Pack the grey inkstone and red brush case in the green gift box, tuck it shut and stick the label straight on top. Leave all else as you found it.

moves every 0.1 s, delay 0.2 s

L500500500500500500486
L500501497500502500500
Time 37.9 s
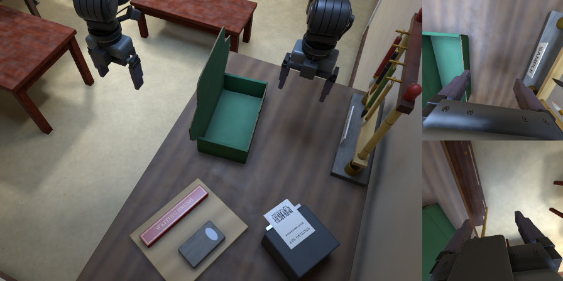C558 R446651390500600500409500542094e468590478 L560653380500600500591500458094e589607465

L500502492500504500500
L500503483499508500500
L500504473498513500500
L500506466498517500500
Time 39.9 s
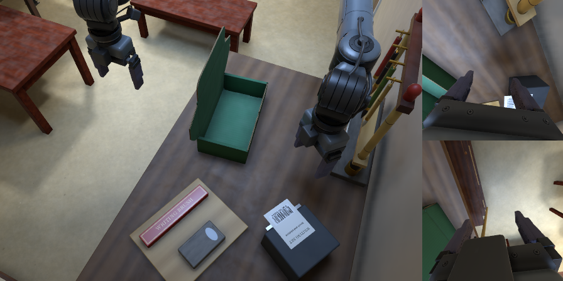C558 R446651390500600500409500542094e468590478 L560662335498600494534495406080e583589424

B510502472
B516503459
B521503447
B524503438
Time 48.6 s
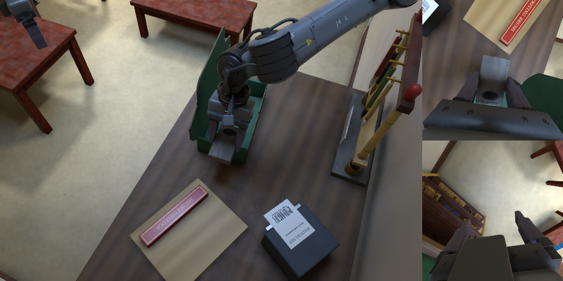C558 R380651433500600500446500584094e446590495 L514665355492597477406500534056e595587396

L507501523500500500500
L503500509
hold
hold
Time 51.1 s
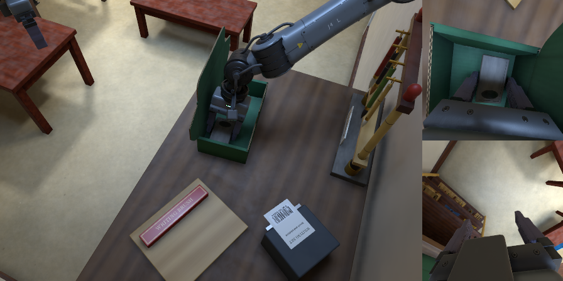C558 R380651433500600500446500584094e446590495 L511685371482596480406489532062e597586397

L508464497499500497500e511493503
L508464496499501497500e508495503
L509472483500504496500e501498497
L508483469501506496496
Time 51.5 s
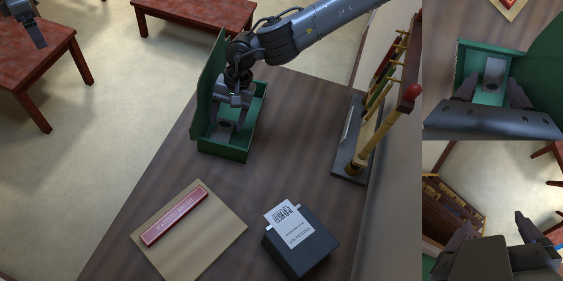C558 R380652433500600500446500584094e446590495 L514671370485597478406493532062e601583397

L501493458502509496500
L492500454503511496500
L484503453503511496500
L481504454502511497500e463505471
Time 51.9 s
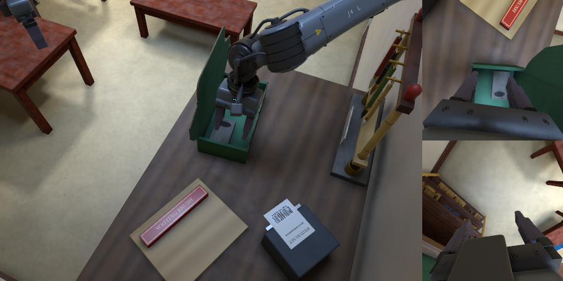C558 R380652433500600500446500584094e446590495 L515666356488598482409497542062e598583392

L479504455502511497500e461504474
L477506457502511497500
L473506458502511497500
L469507462503511498500
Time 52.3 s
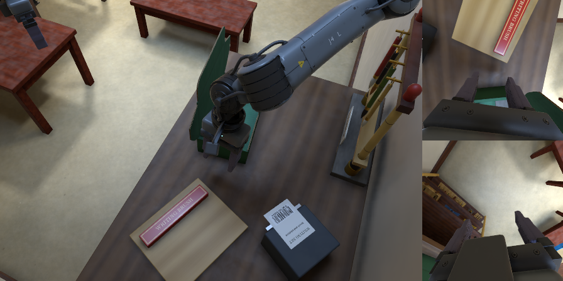C558 R380652433500600500446500584094e446590495 L505669334491599488419500559058e577585376

L465508466502511498500
L463508470502510498500
L467507476501506499500
L474506482500503499500
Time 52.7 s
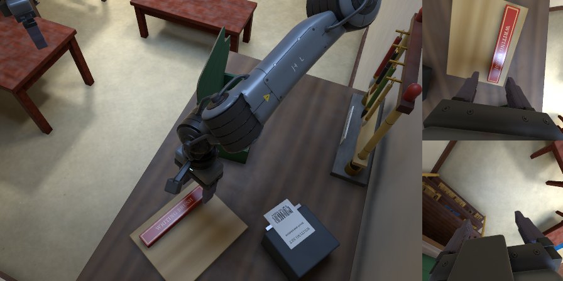C558 R380652433500600500446500584094e446590495 L490672319493600493430500571058e553582367

L487504490
hold
hold
hold
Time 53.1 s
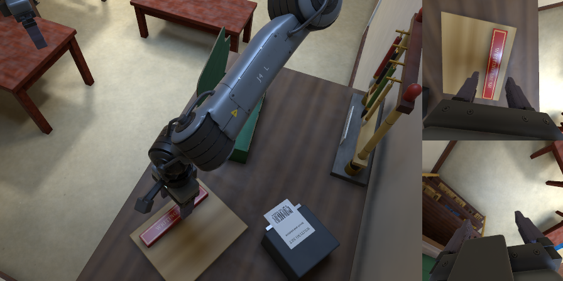C558 R380651433500600500446500584094e446590495 L483674314493600494432500573058e542580365

L500505500
L500511500
L500518501500501500500
L499522500
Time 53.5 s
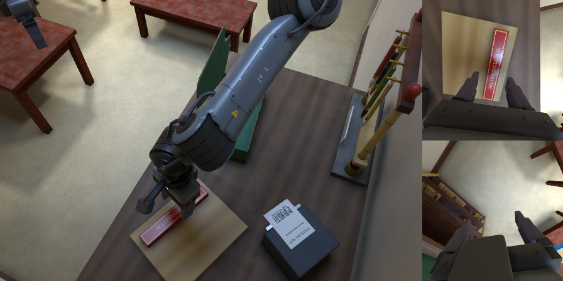C558 R380652433500600500446500584094e446590495 L483676314493600494432500573058e541580365

L499522500
L500518500500500500472
L500513500
L500509500
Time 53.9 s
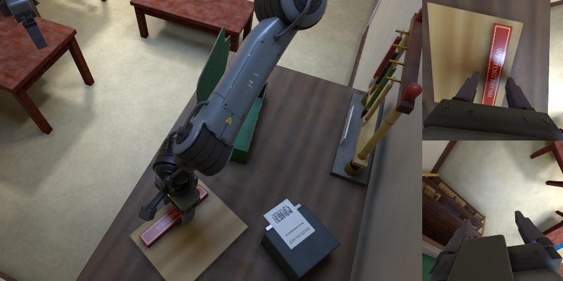C558 R380651433500600500446500584094e446590495 L483685314494600494433500574058e535580366

L500505500
hold
hold
hold
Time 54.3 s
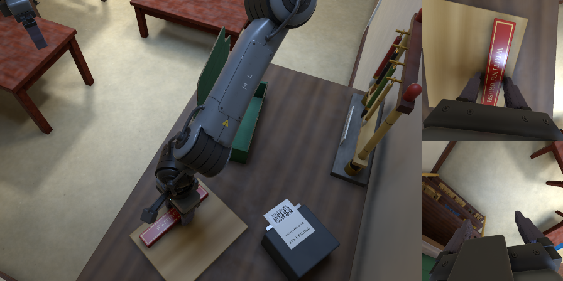C558 R380652433500600500446500584094e446590495 L483688314494600494433500574035e532580367

hold
hold
L500494500500500501496
L500487500
L502479501e520503499
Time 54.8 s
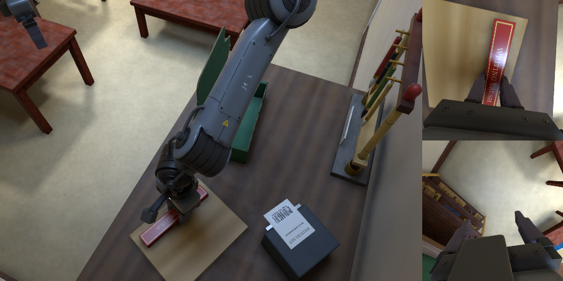C558 R380651433500600500446500584094e446590495 L482687314493600494433500574033e534581367

L503472503500499499500e525503500
L514471513500496499500
L526474524501493500500
L534480533501492500500
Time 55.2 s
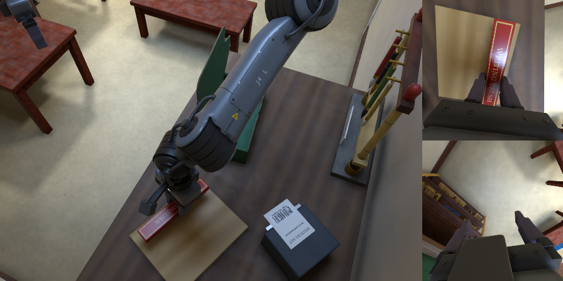C558 R380652433500600500446500584094e446590495 L484677315493600493432500573033e541582366

L534484538501491500500
L532487542501491500500e546506519
L531489544501491500500
L530493546501490500500e541495514
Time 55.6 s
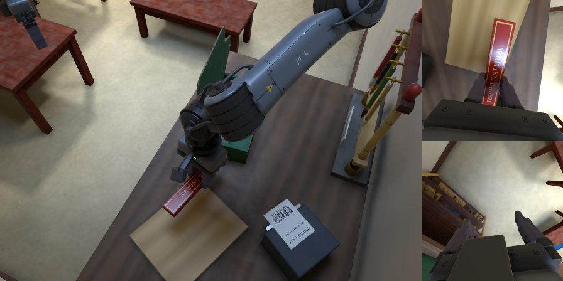C558 R380651433500600500446500584094e446590495 L500667332494600492422500563033e568585372

L527496547500490499500e540486506
L524499550501490500500e535485506
L522502552501491500500
L521503552501491500500
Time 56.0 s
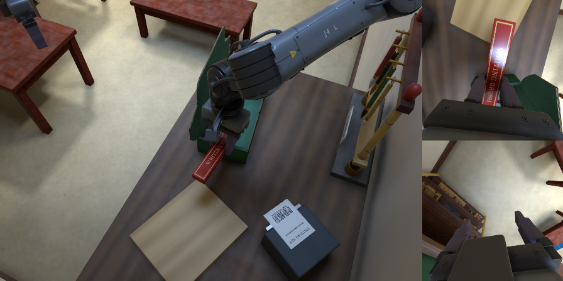C558 R380651433500600500446500584094e446590495 L512665352495600492414500550033e586581377

L521503550500491500500
L520503548500491500500
L518503545500492500500e523498525
L513502534500494500500e517499521
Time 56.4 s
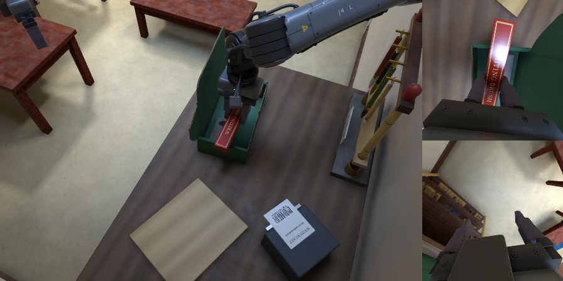C558 R380652433500600500446500584094e446590495 L521666374497600491407500538033e597579385

L509501522500496500500
L504501510
hold
hold
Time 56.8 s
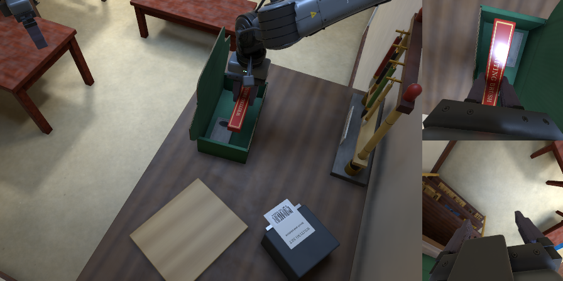C558 R380652433500600500446500584094e446590495 L526667385497600491405500532033e603578392

hold
L500505499
L501512499
L503520499
L504527499
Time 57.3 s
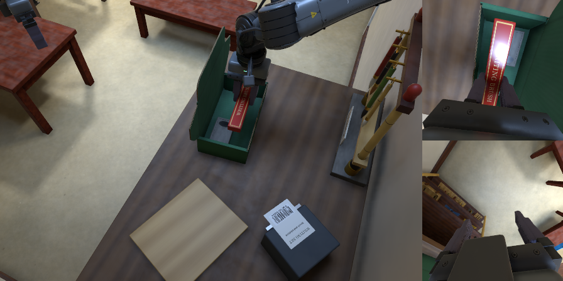C558 R380651433500600500446500584094e446590495 L526669385497600491405500532033e603578392

L504528499
L502525499
L501522499
L501519499500500500510
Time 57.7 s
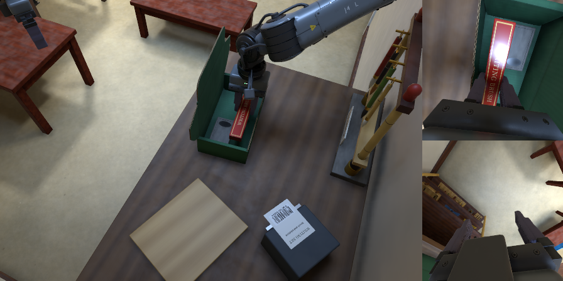C558 R380652433500600500446500584094e446590495 L527679385497600491405500532033e602579392

L501515500500500500505
L501511500e499504504
L500506500
hold
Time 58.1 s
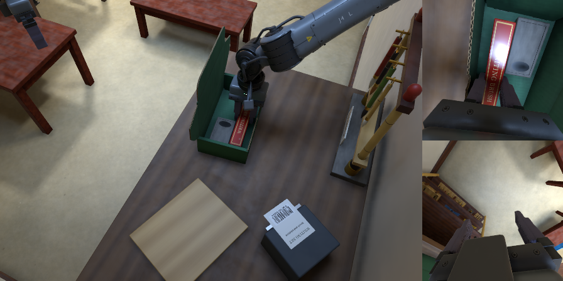C558 R380651433500600500446500584094e446590495 L528688384497600491405500532033e600581393

hold
hold
hold
hold
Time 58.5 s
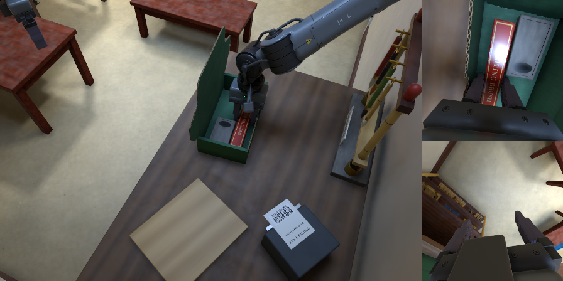C558 R380652433500600500446500584094e446590495 L528689384497600491405500532038e600582393

R499499503500504500460 L500494500
R497497506500509500460 L500487501
R495496509500513500460 L500476501
R494495511500516500500 L499466501
R494495512500517500500 L498462501500499500500
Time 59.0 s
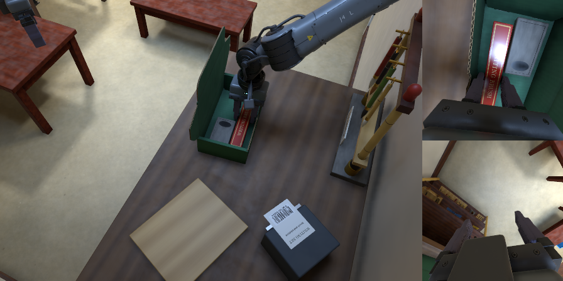C558 R379651435500600500454500589094e446591496 L528685385497600491405500532038e601581393

R493495512500517500460 L498463504501496500486
R493495512500518500460 L499470508501491501500e503503510
R493495512500518500469 L500479512501487501500e503506516
R494495513500518500500 L501486516502484501500
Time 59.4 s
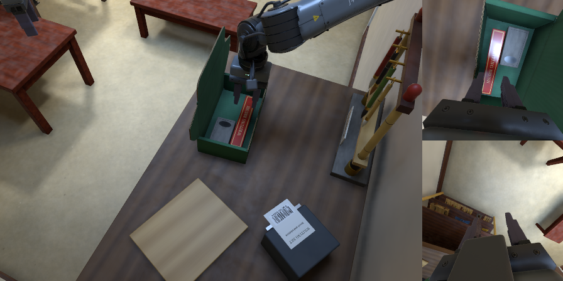C558 R376648440500600500482500598049e446592498 L527667386497600491403499525038e604578394

R493495512500518500500 L500489517502482501500
R493494511500517500500 L500491518502481501500
R493494512501517500500 L500491517501481501500
R494495512501517500500 L500492514501485501500e500504508
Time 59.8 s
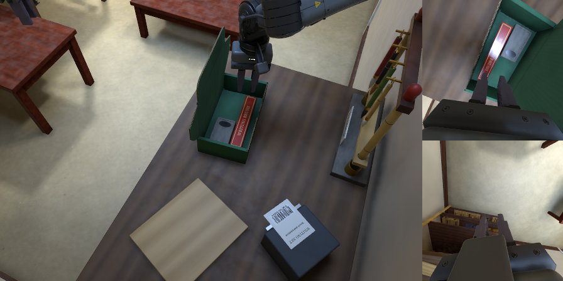C558 R373646446500600499509501600024e445592500 L527662393497600493400497499024e605581401

R494495512500517500500 L500495510501489501500e500499496
R495496509500514500500 L500497505e500498494
R496497507500510500500 Le500499497
R498498504500506500500 L500500500500500500500
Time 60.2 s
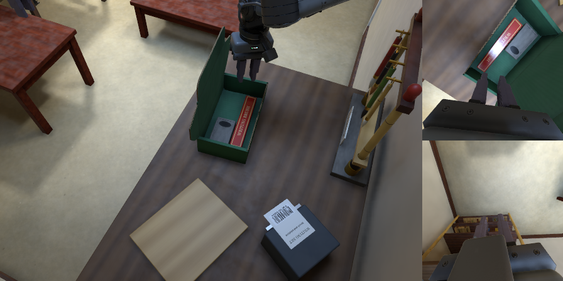C558 R371644451500600500533500594024e443593502 L527659398496600494402495482024e605582402

hold
hold
hold
hold
B500500504
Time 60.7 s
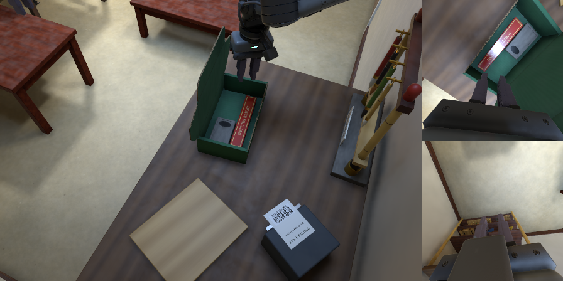C558 R370643452500600500538500592024e443593503 L527659398496600494402495482024e605582402

B499500511
B499500519
B499500526
B498500533
B498500541
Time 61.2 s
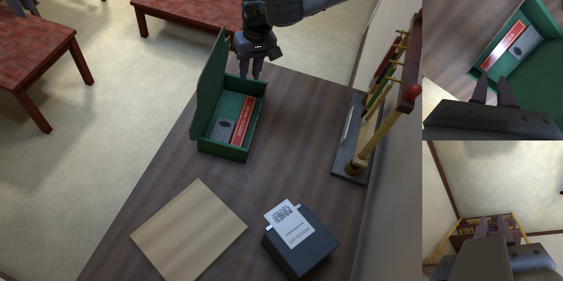C558 R372643446500600500535500594024e443593499 L531659399497600494403495478024e610582407

B498500548
B497500553
B497500558
B497500564
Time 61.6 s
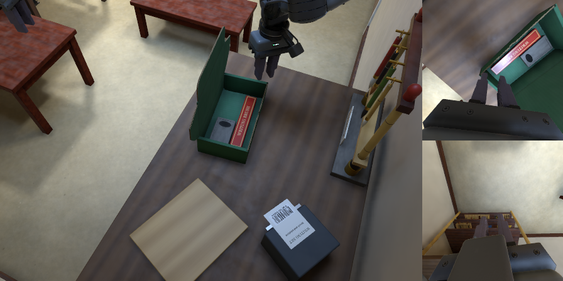C558 R379643426500600500522500598024e442592488 L543659401497600493406495465024e621582420

B496500569
B496500573
B496500576
B496500579
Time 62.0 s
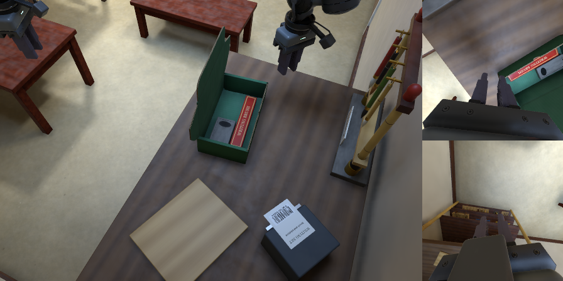C558 R395643399500600500502500600024e445592471 L561659407499600493415495447024e633582442

B496500581
R500500500 B496500582
B496500582
B496501582
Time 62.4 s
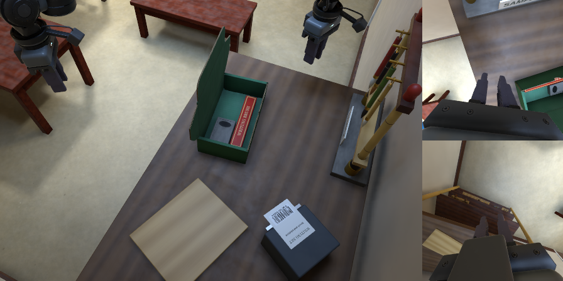C558 R417643375500600500481500598024e449592458 L577659417500600493428495431024e640582464

B496501581
B496500580
B496500578
B496500574
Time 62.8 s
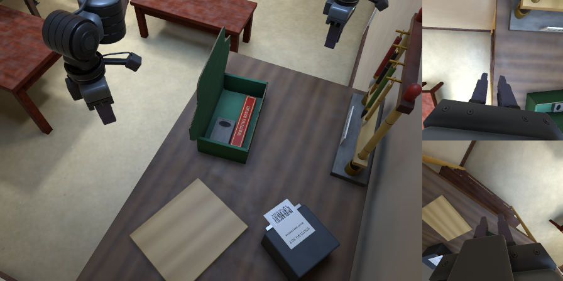C558 R454643350500600500454500589024e463592437 L596659436502600493450495413024e643582502

B496500571
B497500566
B497500561
B497500556
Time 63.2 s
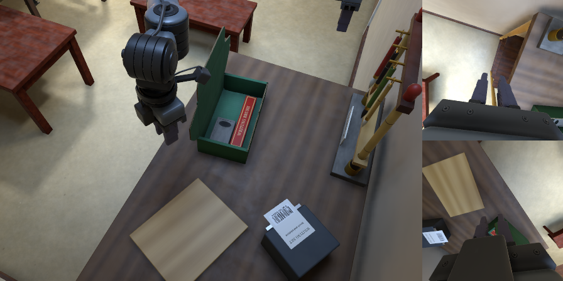C558 R487643339500600500435500576024e477592426 L607659454504600494471495404024e638582528

B497500550
B498500543
B498500537
B499500530
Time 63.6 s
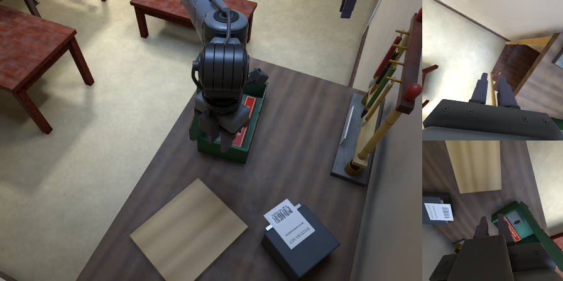C558 R513643335500600500424500565024e487592420 L611659469505600495487495401024e630582546

B499500522
B499500514
B500500507
hold
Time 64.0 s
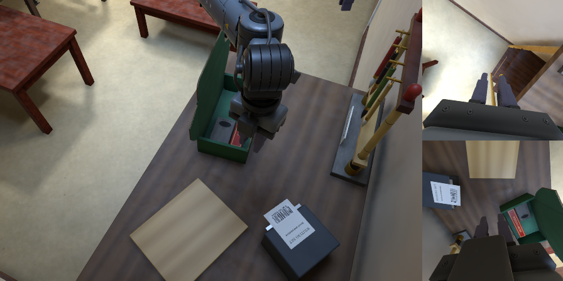C558 R526643335500600500418500558024e492592417 L613659476505600495496495400024e626582554

hold
hold
hold
hold
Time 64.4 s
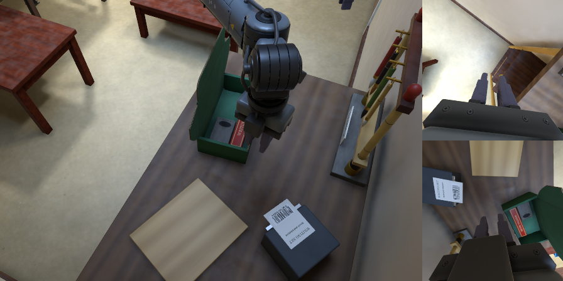C558 R527643335500600500418500557024e493592417 L613659477505600495496495400024e626582554

R498500501500505500500 L501502491500498500500e507505489
R495499502500510500500 L502504480500495501500e515511475
R493499501500514500500 L503506466499490501500e520516458
R493499502500517500500 L502508455499487501500e522519445
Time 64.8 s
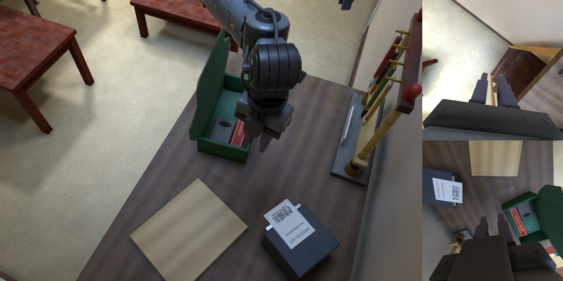C558 R526643336500600500421500562024e492593418 L613660474505600495499495400024e629584549

R492499503500518500500 L496507450500486502500e525514436
R492499503500518500500 L488504451500486502500e529504432
R492499503500517500500 L481501455499486502500e530495431
R492499503500517500500 L476499459499486501500e524491431
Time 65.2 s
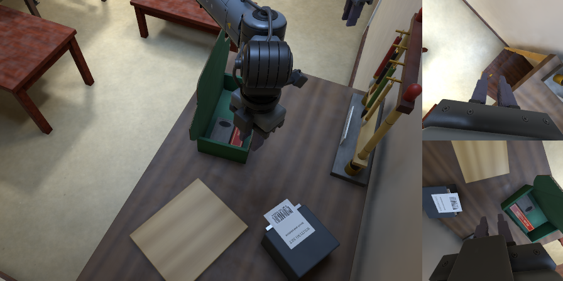C558 R523643337500600500439500579024e490594418 L612663455504600495518495402024e639589522

R492499503500517500500 L469497462500486502500e515489429
R492499502500518500500 L462495463500486502500e506488428
R492499503501518500500 L459493466500485502500e497487429
R492499503501518500500 L456492470500485502500e490486433
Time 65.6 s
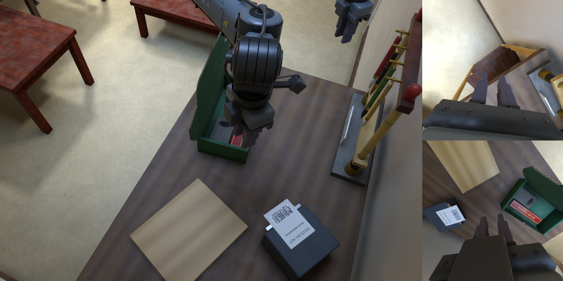C558 R520642338500600500462500593024e487594419 L600662437503600495538494408024e646585491

R492499503500518500500 L453490477500485502500e484484437
R492499504500518500500 L451488484500485502500e479483441
R491500504500519500500 L449486492500485502500e475482446
R491500503500519500500 L448485498500485501500e470481449
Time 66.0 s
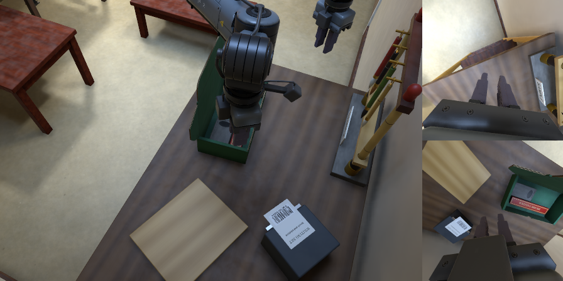C558 R516642339500600500489500599024e485595418 L580658426502600495558495419024e639578463

R492499503500518500500 L448485501500485501500e466480453
R492499503500518500500 L448485502500485502500e462481458
R492499503500518500500 L449484503500485502500e459481463
R492499503501518500500 L448483504500485502500e456479466
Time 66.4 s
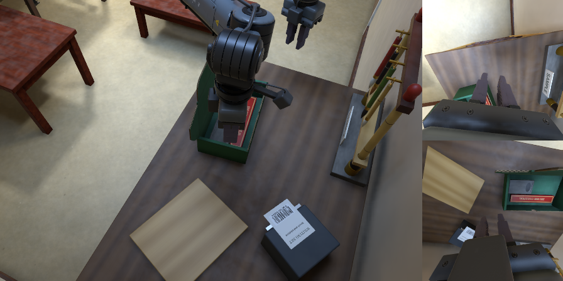C558 R513641341500600500518500598024e481595418 L557652425501600495575496434024e624570442

R492499503500518500500 L448483504501485502500e452475468
R491499503500518501500 L448484505501485502500e450471471
R491499503500518500500 L452485505500486502500e452471477
R492499503500518500500 L459487504500488501500e458474484
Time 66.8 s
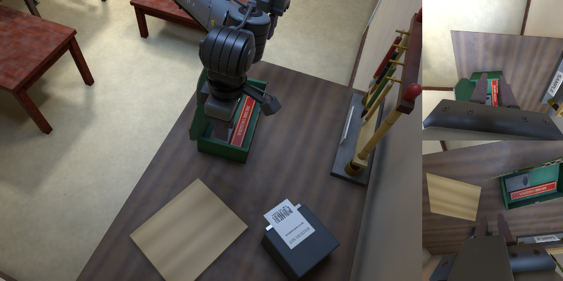C558 R509641342500600500544500590024e477595418 L535645427500600495588498452024e603559428

R493499504501519500500e492501502 L470491503500491501500e468480490
R492499503500519500500 L481494502500494501500e481487495
R492500503500518500500 L491497501e491494498
R492500503500518500500e493502504
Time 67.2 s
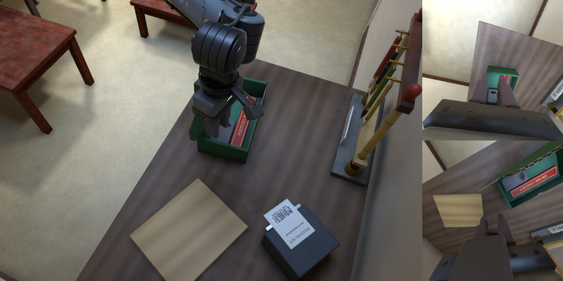C558 R506640343500600500565500576024e475595418 L520640428499600495594499466024e590551424

R492499503500518500500e494504506
R492499504500518500500e493503505
R492499503500518500500e493502503
R492499502500518500500e494502504
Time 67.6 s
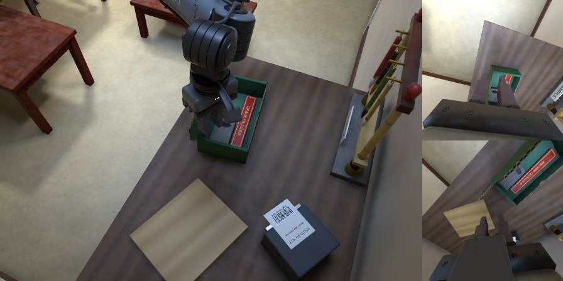C558 R502640345500600500585500552024e470596420 L517639429499600495595500468024e587549424

R492500503500518500500e493502503
R492500503500518500500e492500501
R492499503500518500500e491499500
R492499503500518500500e493501503
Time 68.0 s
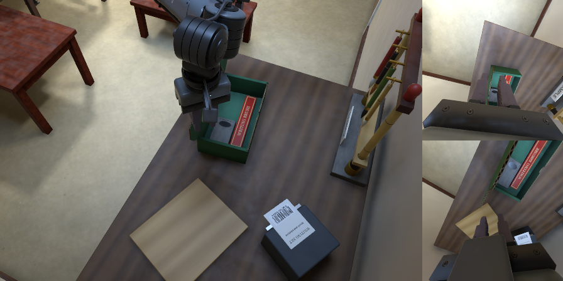C558 R498640346500600500596500526024e467597421 L517639429499600495595500468024e587550424

R492499503501518500500e494502504
R492499503500518500500e492500501
R491499503500518500500e490498500
R491499503500518500500e492499501
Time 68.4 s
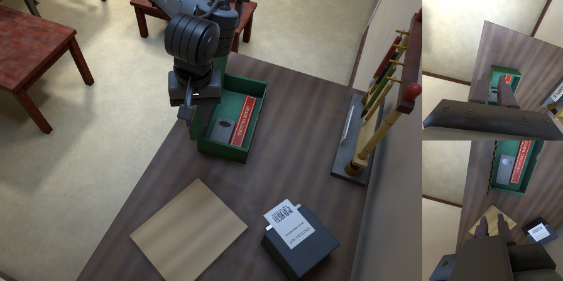C558 R495640348500600500600500499024e464597422 L517639429499600495595500468024e587550424

R493500503500516500500e494501503
R494500502500514500500e496502503
R496499501500509500500e498501502
hold
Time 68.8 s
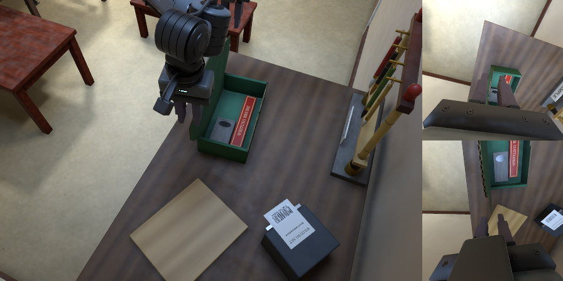C558 R491639349500600500596500473024e461597423 L517639429499600495595500468024e587550424

hold
hold
R500506500 L500505500
R500511500 L500511500
